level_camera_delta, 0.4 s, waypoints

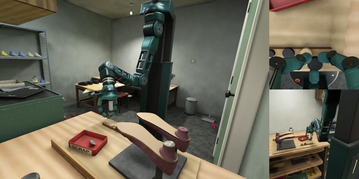R -122 289 600, -3 100 -3, -42 2 91, 21, tips 0 -14 152, 14 8 152, -22 13 152. Base. Camera 373, 1 24 97, 100 -5 0

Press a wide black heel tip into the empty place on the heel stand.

R603408417472481512485t500511495i484493491m518489491 B500500500
